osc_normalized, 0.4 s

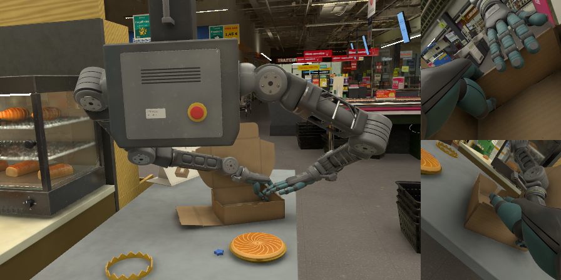R 362 -352 857, -1 28 -96, -5 96 28, 29, tips 55 104 74, 27 143 97, 4 153 102, -17 145 98. L 448 -272 848, 9 -32 -94, -24 91 -33, 3, tips 15 -44 120, 20 -62 124, 4 -62 125, -12 -64 121. Base. Camera -947 -169 1344, 98 9 -17, 8 -100 -4

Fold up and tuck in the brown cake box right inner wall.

[0.020, -0.026, -0.144, 0.001, 0.000, 0.046, 0.38, 0.014, -0.005, -0.001, 0.000, 0.000, 0.000, 0.000, 0.000, 0.000, 0.000, 0.000, 0.000, 0.001, 0.000, -0.007, 0.000, 0.000, 0.000, 0.99, 0.000, 0.000, 0.000, 0.000, 0.000, 0.000, 0.000, 0.000, 0.000, 0.000, 0.000, 0.000, 0.000, 0.000, 0.000]
